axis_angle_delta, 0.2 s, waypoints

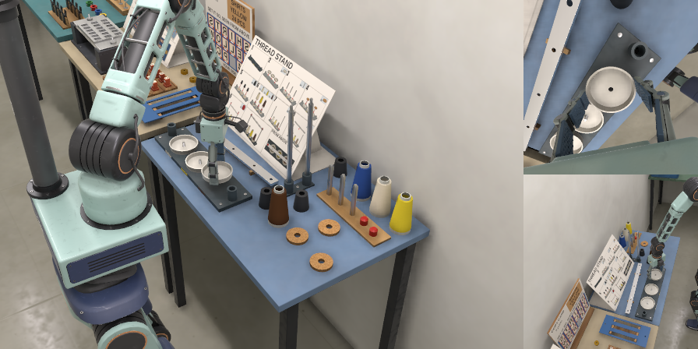R 389 277 66, 0 0 -100, -60 -80 0, 87. Base. Camera -187 -1024 1151, 38 69 -62, 87 -49 0

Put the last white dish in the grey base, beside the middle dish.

position: 0.0 0.0 -0.1; rotation: 0.01 0.24 0.97 0.4; gripper: 8.0
base: 0.0 0.1 0.0
